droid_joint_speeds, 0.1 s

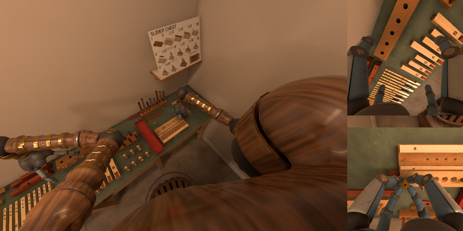R joints 71 42 -93 102 42 -97 -28, 593 -328 860, 0 0 -100, 53 85 0, 21, tips 0 -19 179, 20 0 179, 0 22 178, -21 1 178. L joints -22 50 84 107 -52 -105 12, 536 541 980, 0 0 -100, 0 -100 0, 195, tips 0 110 179, 110 0 179, 0 -110 179, -110 0 179. Torso joints 484. Base. Head -25 56. Camera 101 -31 1716, 50 -24 -83, -42 -91 0

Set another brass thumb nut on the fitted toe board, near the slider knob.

[0.01, -0.02, -0.02, -0.04, -0.02, 0.04, -0.02, 0.97, 0.000, 0.000, 0.000, 0.000, 0.000, 0.000, 0.000, 0.000, 0.000, 0.000, 0.000, 0.000, 0.00, 0.00, 0.00, 0.00, 0.00, 0.00, 0.00, 0.00, 0.000, 0.000, 0.000, 0.000, 0.000, 0.000, 0.000, 0.000, 0.000, 0.000, 0.000, 0.000, 0.000, 0.000, 0.000, 0.00, 0.00, 0.00]
